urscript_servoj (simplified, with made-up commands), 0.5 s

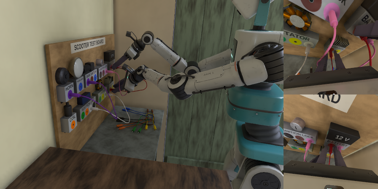R joints 60 -3 -15 69 1 -80 1, 758 -139 1070, 75 1 -66, 17 -97 18, 26. L joints 63 -11 -60 41 13 -41 88, 748 -116 939, 80 -29 -53, 13 -78 62, 26. Torso joints 391. Base. Camera 211 958 1320, 31 -89 -33, -94 -33 3
right: servoj([1.0396, -0.0511, -0.2667, 1.2077, 0.0131, -1.4012, 0.0228])
right: rq_move(204)
left: servoj([1.1004, -0.2007, -1.0547, 0.7237, 0.2257, -0.7115, 1.5387])
left: rq_move(203)
set_torso([0.391])
set_base([0.000, 0.000, 0.0000])

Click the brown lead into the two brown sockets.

right: servoj([1.0206, -0.0439, -0.2658, 1.2672, 0.0144, -1.4402, 0.0213])
left: servoj([1.0419, -0.0790, -1.1105, 1.2099, 0.1676, -1.0537, 1.6688])
set_torso([0.390])
set_base([0.000, 0.000, 0.0003])
